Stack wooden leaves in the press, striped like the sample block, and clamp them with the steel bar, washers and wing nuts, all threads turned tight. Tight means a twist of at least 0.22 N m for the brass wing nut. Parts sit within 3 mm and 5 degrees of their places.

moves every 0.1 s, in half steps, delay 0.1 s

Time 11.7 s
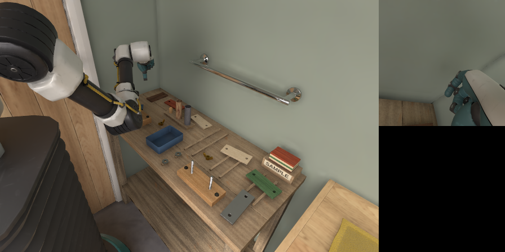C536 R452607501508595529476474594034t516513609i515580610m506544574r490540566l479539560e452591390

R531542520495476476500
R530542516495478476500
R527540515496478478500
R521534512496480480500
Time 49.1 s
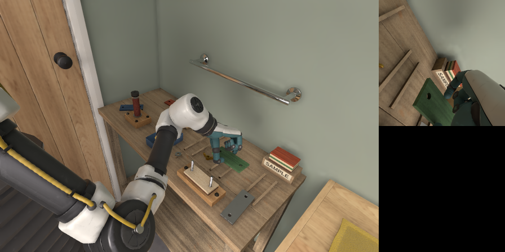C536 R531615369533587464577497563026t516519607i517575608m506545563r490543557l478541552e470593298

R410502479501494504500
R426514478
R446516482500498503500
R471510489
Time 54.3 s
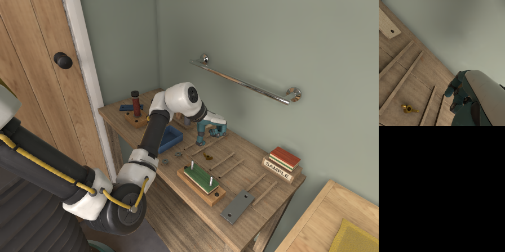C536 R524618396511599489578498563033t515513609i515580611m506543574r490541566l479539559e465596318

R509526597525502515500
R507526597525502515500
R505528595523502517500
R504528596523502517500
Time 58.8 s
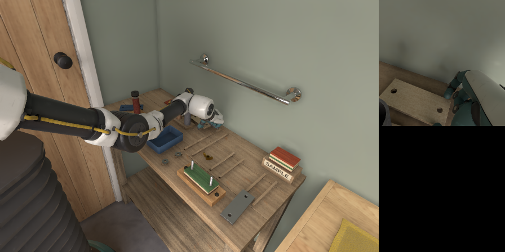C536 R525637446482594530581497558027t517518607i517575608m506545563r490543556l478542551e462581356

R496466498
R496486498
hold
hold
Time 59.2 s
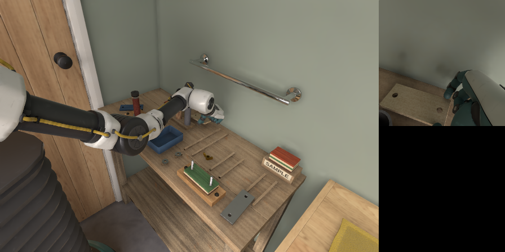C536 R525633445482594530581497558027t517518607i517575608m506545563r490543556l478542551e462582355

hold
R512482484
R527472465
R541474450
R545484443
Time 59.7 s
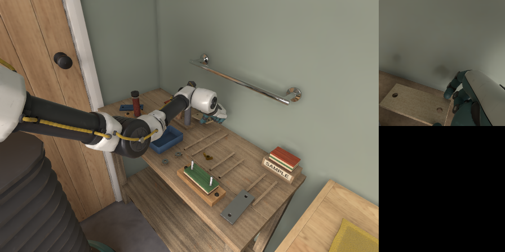C536 R529630441482594530581497558027t517518607i517575608m506545563r490543556l478542551e466583350

R543492437500498500500
R532500434500494500500
R515504430500488500500
R499506431499484499500
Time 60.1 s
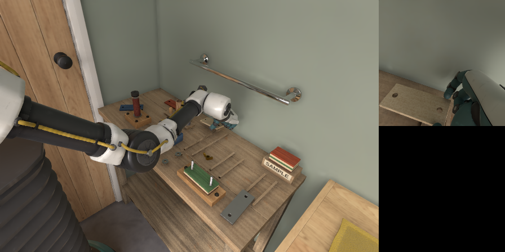C536 R538630428481594529580497560027t517518607i517575608m506545563r490543556l478542551e472585338

R490510444500484500500
R488514460500486500500
R493518477
R496520490
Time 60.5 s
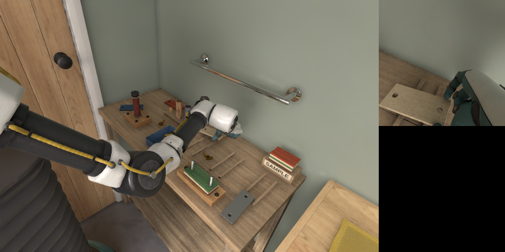C536 R536633417479594526573497569027t517518607i517575608m506545563r490543556l478542551e474588327

R497522497
R496522498t500507498i501491497
R497512500t500502499i500497499
Rt500499500i500501500
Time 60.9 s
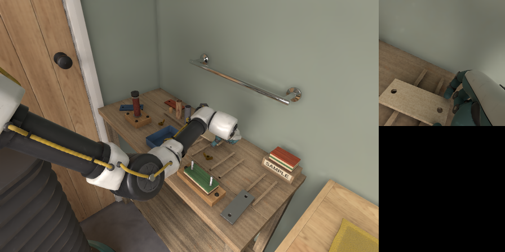C536 R536639416479594526573497569027t517518607i517575608m506545563r490543556l478542551e473588328

Rt500497501i500503500
Rt499495504i500505502
Rt499496502i499505502m500499504r500499502l500499502
Rt499498501i499502502m500500506r500498506l500499503
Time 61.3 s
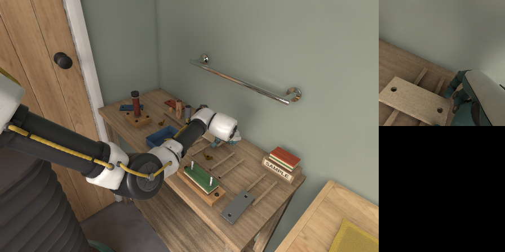C536 R536639416479594526573497569033t517514610i517579609m506545563r490543556l478542551e473588328

Rm500500506r500499505
Rm500500506l501499505
Rm500499505r500500502
Rr500500502l501499504
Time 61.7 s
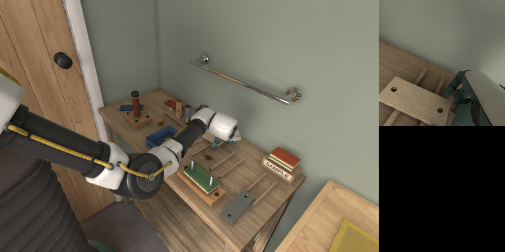C536 R536639417479594526573497569034t516513610i516580611m506544572r490542561l478540556e473588328

R497492497r500500502
R497472497m500500501r500500502
R497452500499500499500
R497450506493500493500r500499502
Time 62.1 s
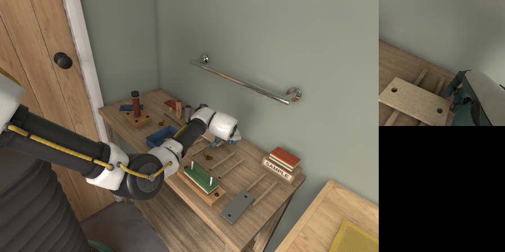C536 R536636416479594527573497569033t516513610i516580611m506543574r490541564l479539559e474588327

R492462510484500485500
R489478515477500480500
R488486519474500477500
R486494518473502476500
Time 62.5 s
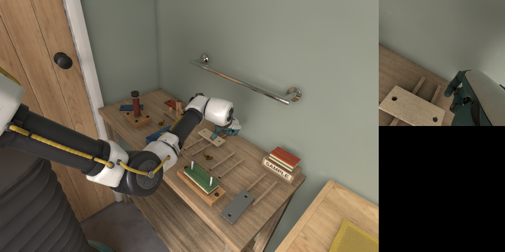C536 R536630418489598514572498569033t516513610i516580611m506543574r490540566l479539559e470588335

R485496516473502476500
R485496513473502476500
R484494512474502475500
R482496513474502475500
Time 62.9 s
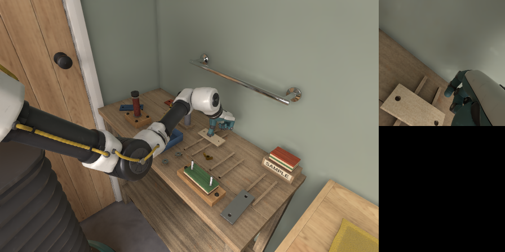C536 R534629421507600495573499568033t516513610i516580611m506543574r490540566l479539559e462589345

R482498513473500476500
R481498512473500476500
R481498509474500475500
R483498508478500479500
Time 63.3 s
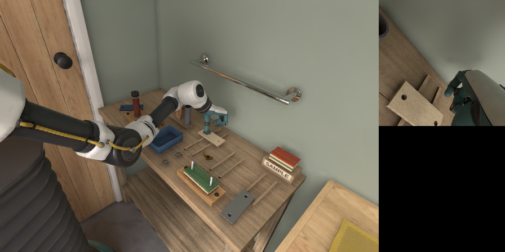C536 R531629423524594476573499568033t516513610i516580611m506543574r490540566l479539559e455588354

R484498506482500484500
hold
R497496500497500497500
hold
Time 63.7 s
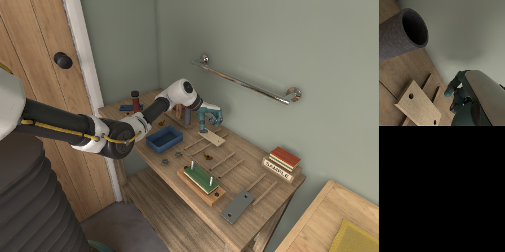C536 R529629424533588466573499568033t516513610i516580611m506543574r490540566l479539559e452587357

hold
R496512498
R496528498
R496534498
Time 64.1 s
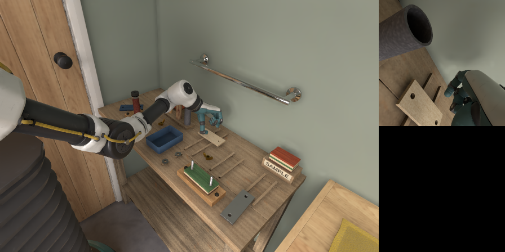C536 R529633424532588466573499568033t516513610i516580611m506543574r490540566l479539559e452587357

R499528499
R499522499
R497514500
R497506500
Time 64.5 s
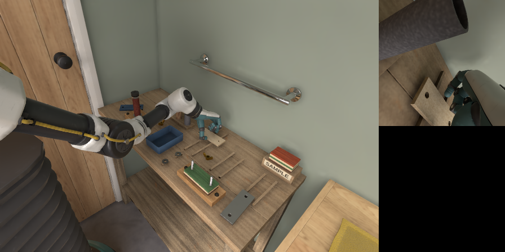C536 R529638424532588466573499568033t516513610i516580611m506543574r490540566l479539559e452586357

hold
hold
Rt500505497i500495497
hold
hold
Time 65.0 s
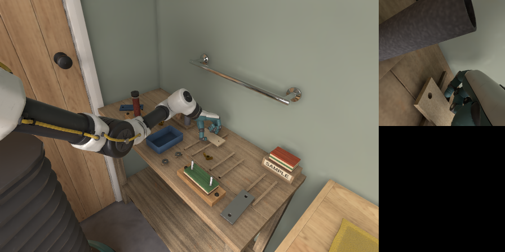C536 R529639424532588466573499568029t516516608i516577609m506543574r490540566l479539559e452586357

Rt501504499i501495499
Rt500501499i500499499
Rt501504499i501496499m500500499r500500499
Rt500505499m500500497r500500498l500500498
Ri501495499r500500497
Rt500506499i501494499m500500497l500500498
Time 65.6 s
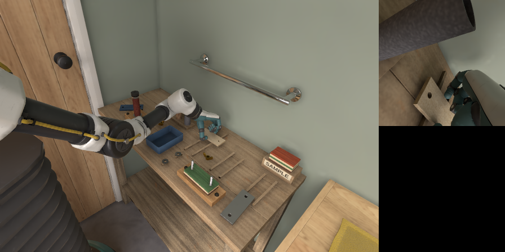C536 R529639424533588466573499568026t516518607i517575608m506543572r490540564l479539558e452586357

Rt501507498i501493498m500500497r500501498l500501498
Ri501492498r500501498
Rt500508498m500500498l500501498
R499486499
R497474497t500509498i501490497m500500498r499500498
R496456493
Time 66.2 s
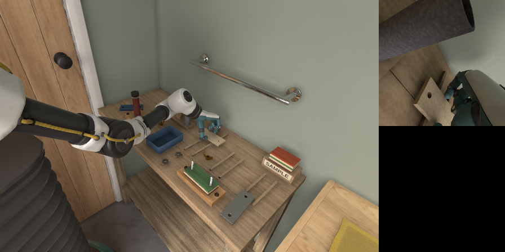C536 R529638424532588466573499568026t516518607i516575608m506543568r490541561l478540555e452587357

R494444481500502500500t501511497i502489496m500501499l501500499
R494438454501504499500
R489442426501504499500t501512497i502488496m500500499r500501499l500500499
R488452406501504499500
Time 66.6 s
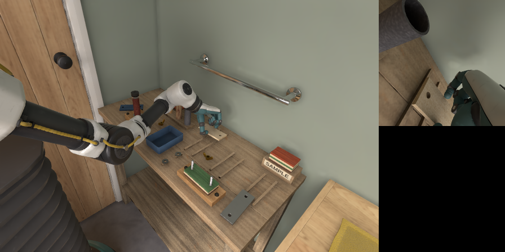C536 R528627418532588467574498567026t516519607i517575608m506544567r490541559l479540554e452593348

R487454399501504499500t501513496i502486495m500500498r500501498l500501499
R485458395
R483462394500502500500t501515495i502485494l501501499
R478468396
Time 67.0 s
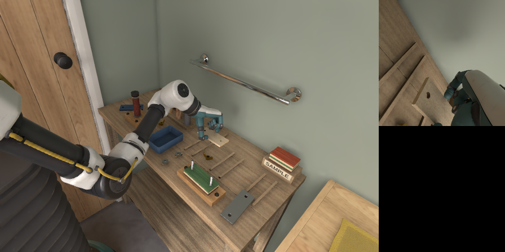C536 R525618396533589467575497566026t516519607i517575608m506544565r490542558l478541553e455600327

R477472397
R470484398497500500500t501516494i503483493m500501499r500501499l500500499
R462500405
R462512419496500501500
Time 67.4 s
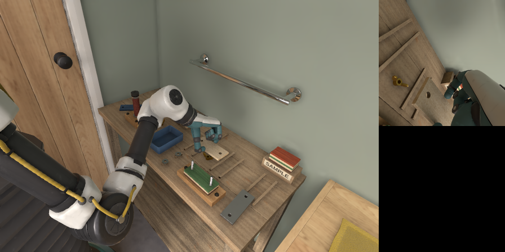C536 R520614375533588467575497566026t517519607i516575608m506545564r490543557l478542552e460599301

R467516443
R480512469497500503500
R492504491
hold
